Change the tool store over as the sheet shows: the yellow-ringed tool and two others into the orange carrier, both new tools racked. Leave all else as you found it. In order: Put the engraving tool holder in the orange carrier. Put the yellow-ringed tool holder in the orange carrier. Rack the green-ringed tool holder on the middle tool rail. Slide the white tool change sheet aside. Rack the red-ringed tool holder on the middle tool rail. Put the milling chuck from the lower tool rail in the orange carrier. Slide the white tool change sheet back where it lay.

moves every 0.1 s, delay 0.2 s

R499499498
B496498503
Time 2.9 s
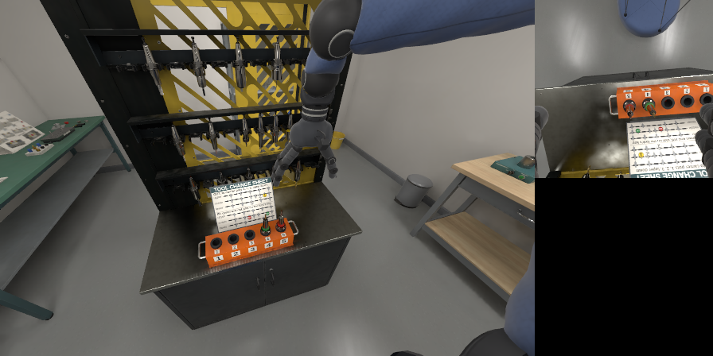C538 R528579354500600500401500488152t500408677i515590678m485590678e630474325

B487493512
B474486524
B462480534
B454475542
B449471546
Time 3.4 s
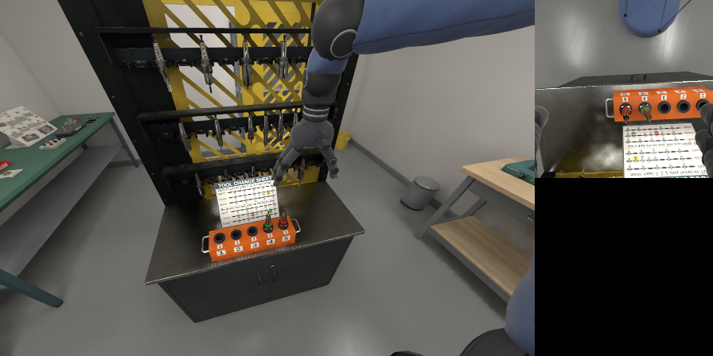C538 R528580353500600500401500488152t500408677i515590678m485590678e633474322

B448471547
B451473545
B458477539
B466482530
B479489518
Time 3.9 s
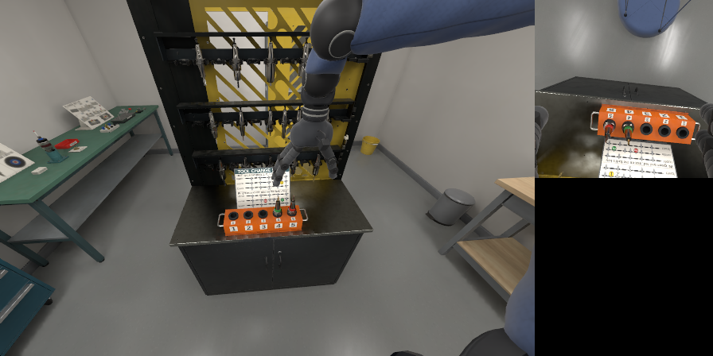C538 R528579355500600500401500488152t500408677i515590678m485590678e631475326

hold
hold
hold
hold
hold
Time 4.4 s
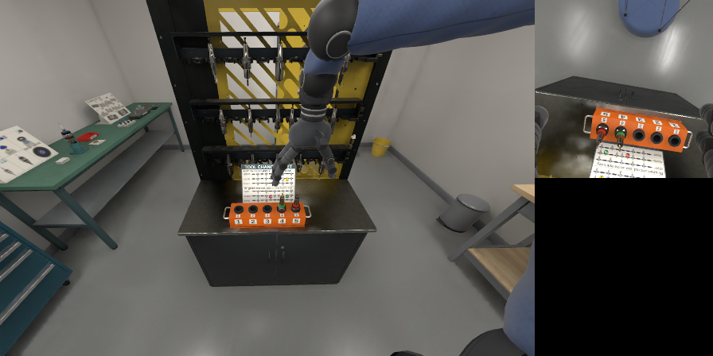C538 R527580355500600500401500488152t500408677i515590678m485590678e630474326

hold
hold
hold
hold
R517499496503501504500t500506500i500494500m500494500e530503475
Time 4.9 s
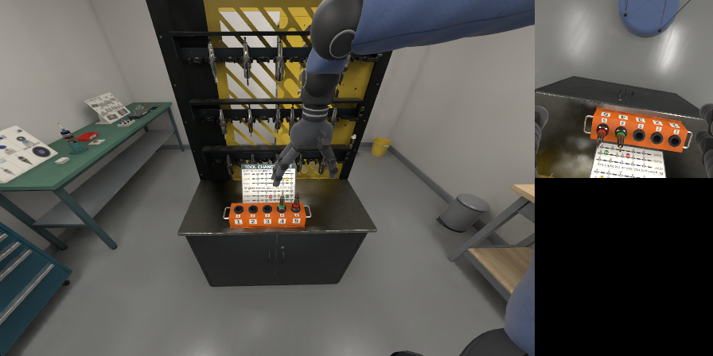C538 R528579354500600500401500488152t500408677i515590678m485590678e631475325

R535499493505501508500t500512500i500488500m500488500e557506450
R544499489507501510500t500511500i500489500m500489500e564511440
R540499490507501510500t500510499i500490499m500490499e559522447
R534500493506501509500t500507499i500490499m500490499
R529501497506501508500t500506500i500489500m500489500
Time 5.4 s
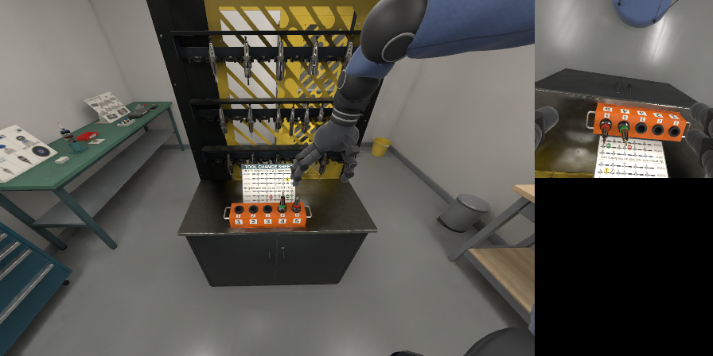C538 R542580352489599508401490488136t500420677i515578679m485578679e648476308

R528502497506501508500t500506500i500488500m500488500
R529501496506501507500t500507500i500487500m500487500
R529501494507501507500t500508500i500488500m500488500
R528501495507501507500t500508500i500488500m500488500
R527501495507501507500t500508500i500488500m500488500
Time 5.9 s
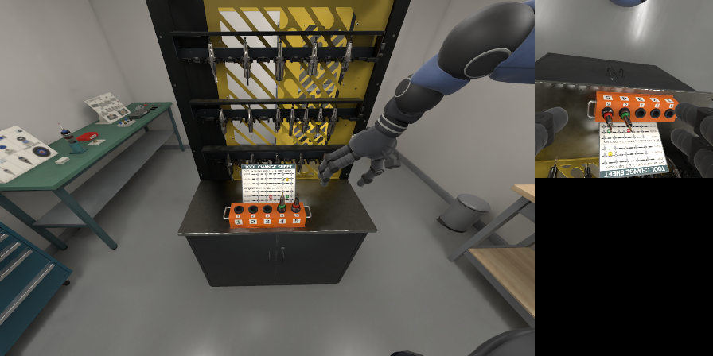C538 R558581351474595519404475488108t500431677i515561678m485561678e674498286

R526501497507502507500t500509500i500488500m500488500
R525503498507502507500t500509500i500488500m500488500
R524503499508501507500t500510500i500495500m500495500
R523503499508501507500t500509500i500495500m500495500
R522504499509502507500t500511500e507577464
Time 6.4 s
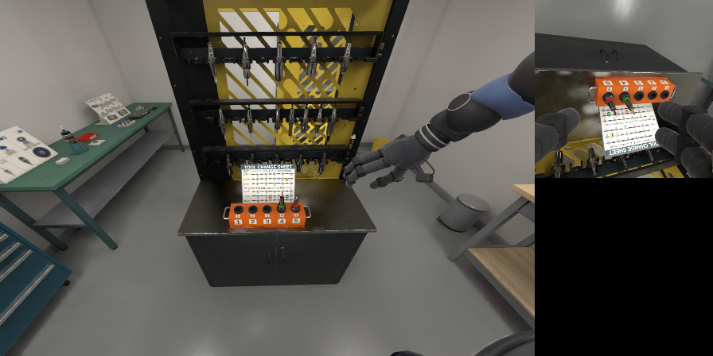C538 R572582350461586531408463486078t500443677i515544678m485544678e690533267

R522505500510502507500t500501500i500499500m500499500e502573460
R524505501511502508500t500506499i500494499m500494499e499575451
R525506502513502509500t500504500i500499500m500499500e494573443
R523507504514502509500e490563439
R520507507515503509500i500500501m500500501e485562441
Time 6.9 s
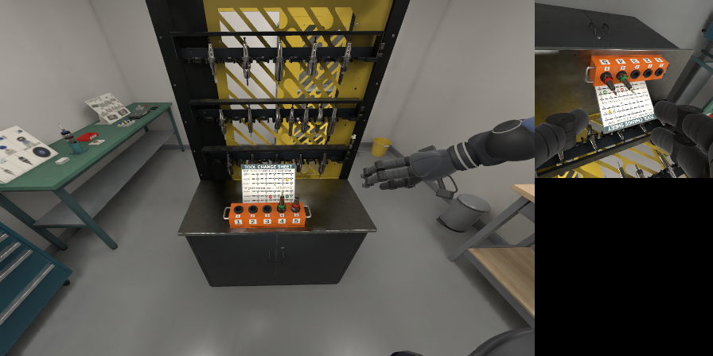C538 R584585352450573546414453480064t500453676i515539678m485539678e693570248

R516508509516503510500t500502500i500501500m500501500e478567446
R511509512516503510500i500501500m500501500e474566453
R507510515517503510500e470564458
R502511518517503510500
R498511520517504510500
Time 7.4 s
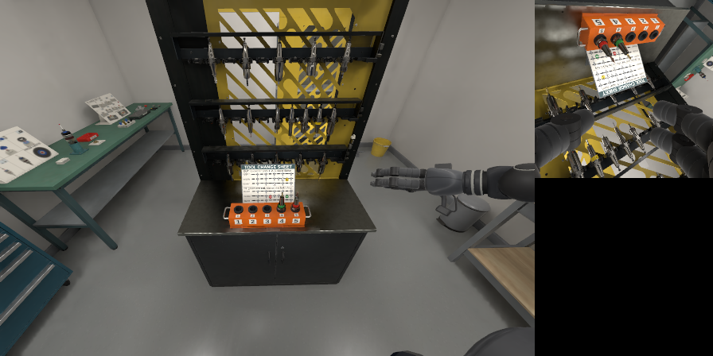C538 R593589358442548565422445470060t500457677i515540678m485540678e685602222

R493510523517504510500
R488510526517504510500
R483511530517503510500
R480511533517503511500
R476510536517504511500
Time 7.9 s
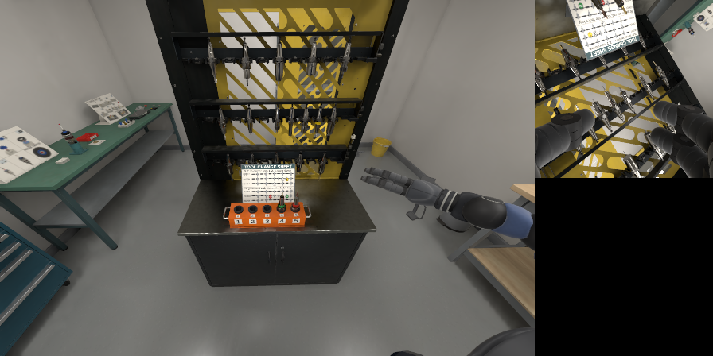C538 R591595371440516578429443458060t500458677i515540678m485540678e668631212

R472510540516504512500
R469509542515503512500
R468508544513502512500
R467506545512501512500
R467504545511501512500
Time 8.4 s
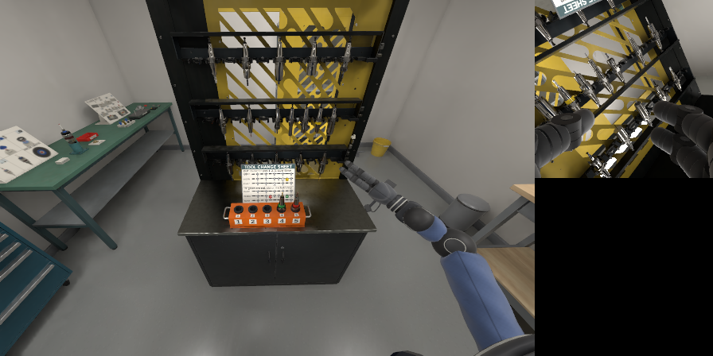C538 R579600392445482581438443445060t500458677i515540678m485540678e641662223

R468503545510500513500
R468501545508499513500
R469500545507498513500e447518549
R470499546506498513500
R472497548505497514500
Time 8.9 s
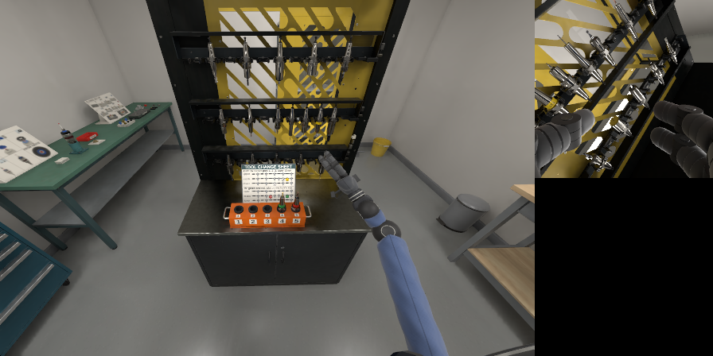C538 R563602416452456576452441435060t500458677i515540678m485540678e612680246

R474496548505496514500
R476495548504496515500
R477493549504495516500
R479492549503494516500
R482491548503493516500
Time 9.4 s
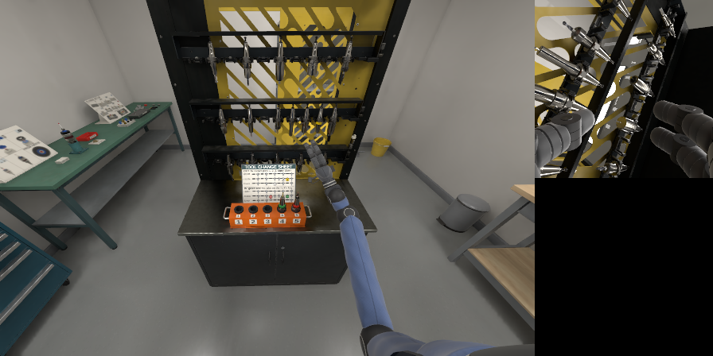C538 R551601442461437568473438427060t500458677i515540678m485540678e586684272

R486491544502493515500
R488490542502494515500
R491490539501494515500
R492490536501493514500
R495493522500496509500
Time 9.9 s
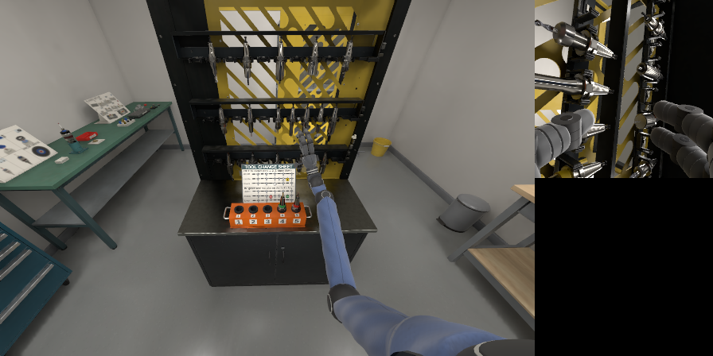C538 R543597466474424559501438421060t500458677i515540678m485540678e566677298

hold
hold
hold
hold
hold
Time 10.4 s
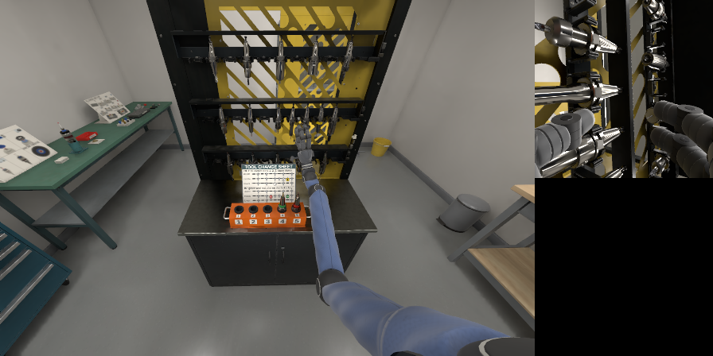C538 R542595474479421558512440421060t500458677i515540678m485540678e557672309

R498498499
R498497498
hold
hold
R499498498
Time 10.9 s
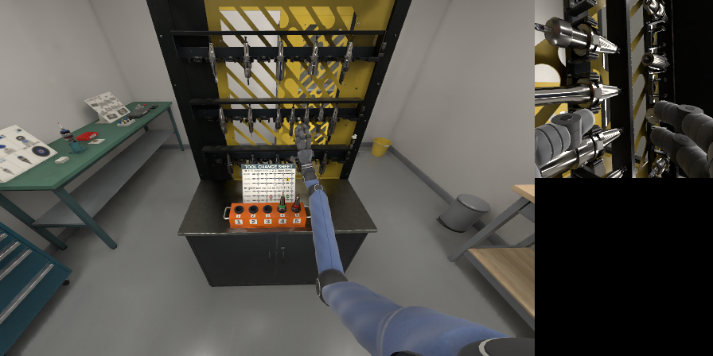C538 R542595474479421558512439421060t500458677i515540678m485540678e557672308

hold
R501497504502499500500
R506495515503498502500
R508494524505499503500
R504497528507500504500
R501498528508501504500
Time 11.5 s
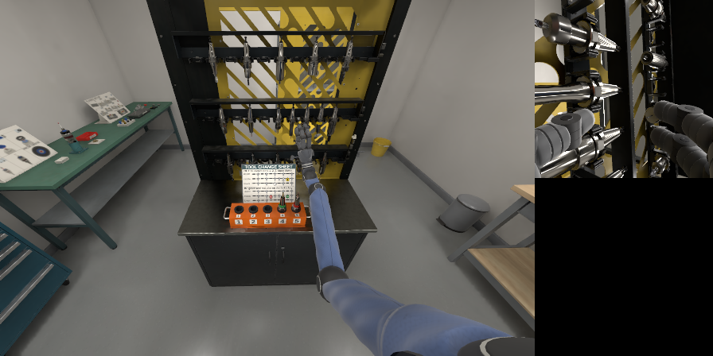C538 R543594477479420556514441420060t500458677i515540678m485540678e558669313

R500498525507502504500
R504497520508504502500
R508496514509506500500
R513496510509507499500
R514497507507507498500
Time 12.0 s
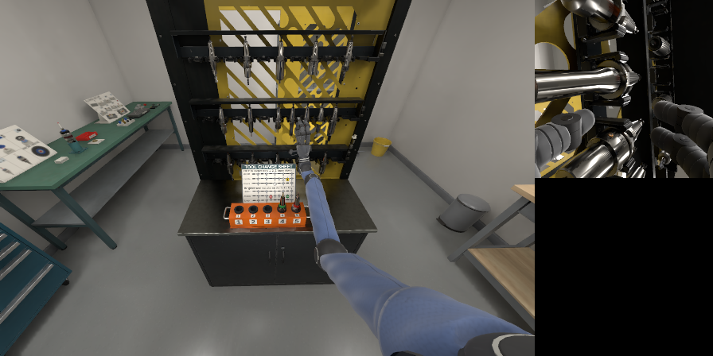C538 R546594490486411544515454412060t500458677i515540678m485540678e558654331

R512496505505505497500i500499500m500499500
R509495503504503498500t500506499i500496499m500496499
R507495501503502498500t500502500i500497500m500497500
R502497500501501499500t500504500i500497500m500497500
Rt500510498i500491499m500491499
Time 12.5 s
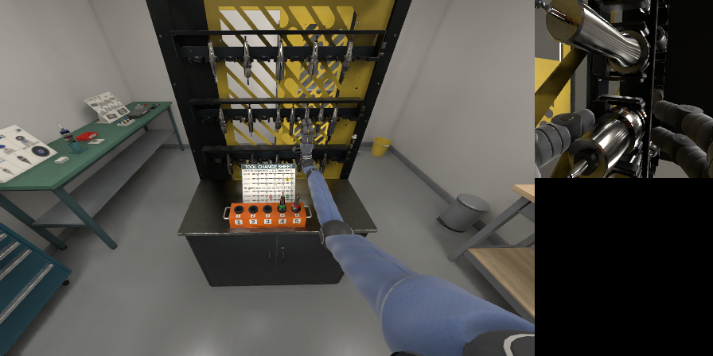C538 R552593495487407533504466406058t500459676i515539678m485540678e563641342

Rt500502500i500499500m500499500
Rt500507499i500494499m500494499
Rt500498501i500497501m500497501
hold
Ri500496501m500501501
